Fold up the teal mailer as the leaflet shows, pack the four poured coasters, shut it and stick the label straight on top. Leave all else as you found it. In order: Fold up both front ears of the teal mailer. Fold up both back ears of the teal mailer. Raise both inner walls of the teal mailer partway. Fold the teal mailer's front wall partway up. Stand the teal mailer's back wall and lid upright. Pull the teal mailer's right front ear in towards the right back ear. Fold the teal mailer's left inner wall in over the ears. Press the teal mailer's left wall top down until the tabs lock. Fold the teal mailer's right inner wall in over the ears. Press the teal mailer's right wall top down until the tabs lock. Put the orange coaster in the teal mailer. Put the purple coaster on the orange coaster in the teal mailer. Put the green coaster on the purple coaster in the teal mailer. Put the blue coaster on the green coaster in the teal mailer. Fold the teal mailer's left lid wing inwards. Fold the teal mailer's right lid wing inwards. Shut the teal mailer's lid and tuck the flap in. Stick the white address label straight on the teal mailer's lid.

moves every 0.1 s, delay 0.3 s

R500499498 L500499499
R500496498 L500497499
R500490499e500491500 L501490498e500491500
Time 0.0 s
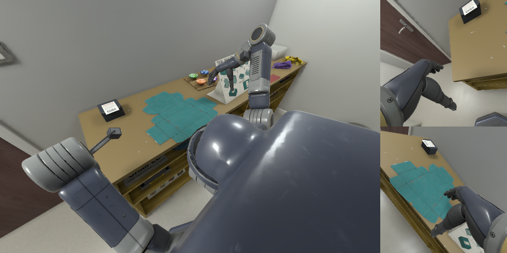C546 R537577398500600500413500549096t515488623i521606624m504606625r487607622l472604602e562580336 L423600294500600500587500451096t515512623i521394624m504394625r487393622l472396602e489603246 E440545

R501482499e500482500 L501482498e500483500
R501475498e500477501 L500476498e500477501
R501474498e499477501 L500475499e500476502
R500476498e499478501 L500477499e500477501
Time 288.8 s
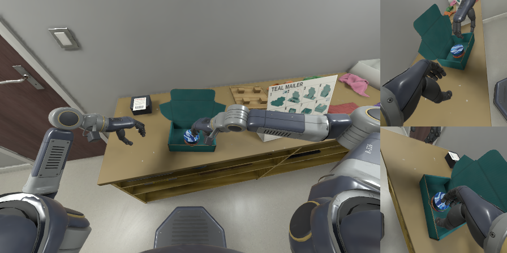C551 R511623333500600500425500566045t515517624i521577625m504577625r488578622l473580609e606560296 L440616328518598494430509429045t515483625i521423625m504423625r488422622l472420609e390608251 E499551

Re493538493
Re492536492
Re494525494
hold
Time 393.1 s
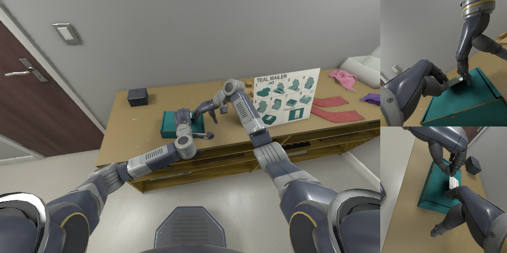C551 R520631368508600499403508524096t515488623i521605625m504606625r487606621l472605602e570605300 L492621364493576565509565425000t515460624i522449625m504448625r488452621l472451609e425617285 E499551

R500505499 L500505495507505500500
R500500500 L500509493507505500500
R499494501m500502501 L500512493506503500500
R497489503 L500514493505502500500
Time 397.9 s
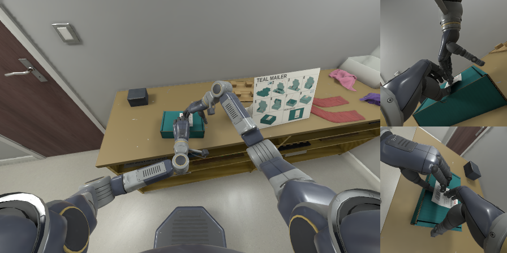C551 R506632368505600500403505524096t515488623i521605625m505606625r487606621l472605602e565605302 L492629359499560580501580440020t516473624i521438625m504438625r487438622l472436609e419621275 E499551

R501516500 L499501496t501496501
R501517501m498502501 L499501494
L499500492
R501517501m497502500 L499500491t500499500
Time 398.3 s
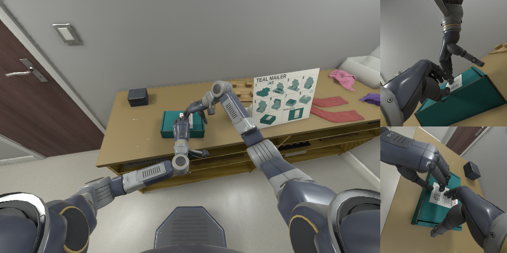C551 R506631368505600501403505525096t515488623i521605625m504606626r487606621l472605602e565605303 L492628358499560580501580440019t514472624i521438625m504438625r487437622l472435609e418621275 E499551

L499501491
L500501491
R501516501 L500500495
hold
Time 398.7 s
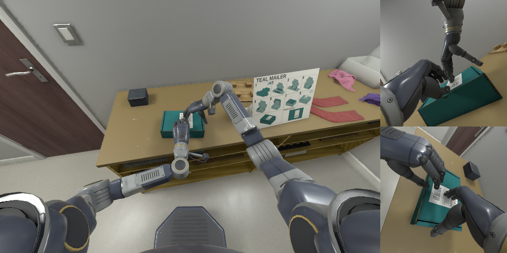C551 R506632369504600501403504524096t515488623i521605625m505606625r487606621l472605602e565605303 L492628354499560580501580440016t515469624i521438625m504438625r487437622l472435609e418622273 E499551

Rm497503502 L499501501
hold
R501514501m496503502 L499500499
R501509501 L496494485
R500502501 L490488472500501500500t500504500i500496500m500496500r500496500l500496500e483494493
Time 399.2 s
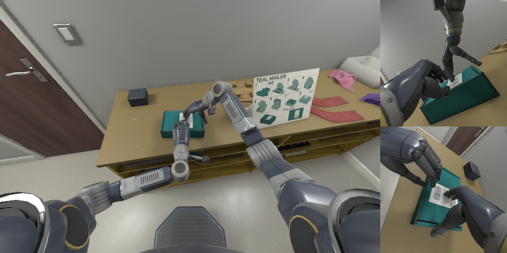C551 R506632369504600501403504524096t515488623i521605625m505606625r487606621l472605602e565605303 L492628352499560580501580440016t515469624i521438625m504438625r487437622l472435609e418623272 E499551

R499496502 L476488474499503500500t500513500i500487500m500487500r500490500l500488500e466482497
R498492505m497501500 L463492482499505500500t500520500i500479500m500479500r500483500l500483501
R498491510m499499500 L456495487498505500500t500525500i500475500m500475500r500477500l499477499
R499493514m502498499 L455496488498505500500t500526500i500473500m500479501r500472500l499477496
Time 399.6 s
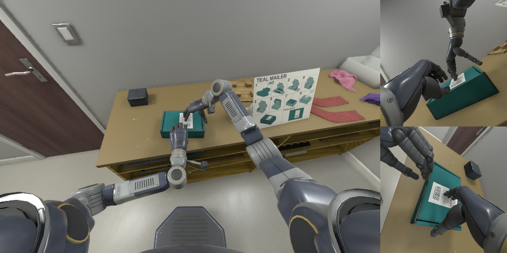C551 R506631368507600499403507524096t515488623i521605625m503609626r487606621l472605602e564604303 L490625343500560580500580440019t515471624i521436625m504436625r487435622l472433609e414622269 E499551

R500500512m503498499 L455496488498505501500t500524499i500476499m500476500r500474500l501481494
R501507508 L456497488498505501500t500517498r500482499l501488494
R501511504 L457497489498506500500l501492496
R501512501 L460497490498505500500e470445477
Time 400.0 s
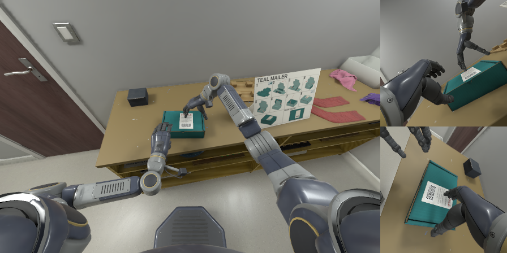C551 R506628373510599497404510525096t515488623i521605625m502608626r487606621l472605602e562599306 L472623337507562578495578438078t515500625i521405626m504408626r487406622l471406607e393606265 E499551

R502513499 L475498493499503500500
R503515499
L500501502
hold
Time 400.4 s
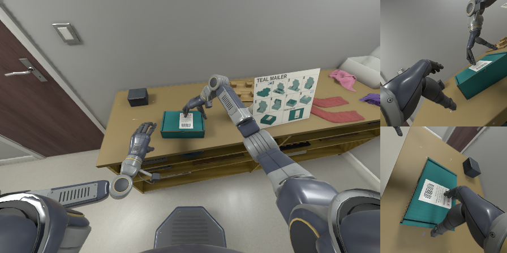C551 R506631375509600499403509524096t515488623i521605625m504605625r487606621l472605602e561598308 L454622333512564576490577437096t515512623i522394624m504394626r487394621l472397603e377583255 E499551

hold
Rm498502502
R502507499
R501500498
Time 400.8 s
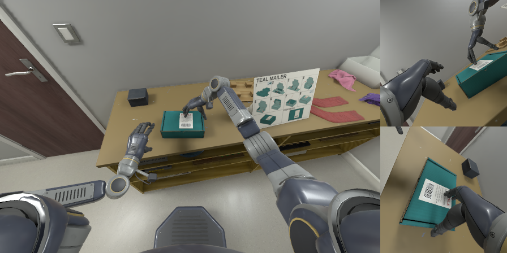C551 R506632376506600500403506524096t515488623i521605625m505605624r487606621l472605602e561599307 L453622334513564576490577437096t515512623i521394624m504394626r487394621l472396603e375580254 E499551

R501494493m497502502
R501488487
R501487475m499500500
R501491465m501499499
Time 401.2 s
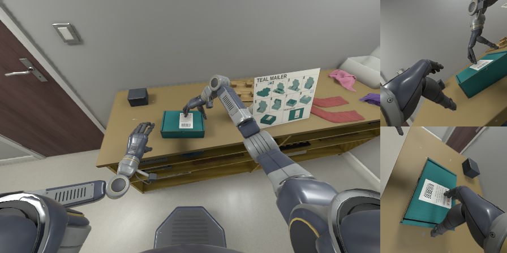C551 R506631375508600498403508524096t515488623i521605625m504606626r487606621l472605602e561598307 L453622333513564576490577437096t515512623i521394624m504394626r487394621l472396603e375580254 E499551

R501499463e513518484
R501505467
R501510477
R501511488
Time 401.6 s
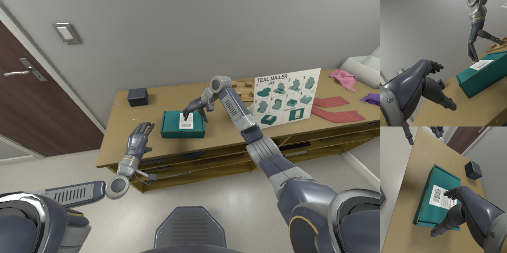C551 R506627362510599498404510525096t515488623i521605625m503607626r487606621l472605602e566605302 L453622333513564576490577437096t515512623i521394624m504394626r487394621l472396603e375580253 E499551

R500512495
R501511498
R502512499m501500500
R502513499m501500501
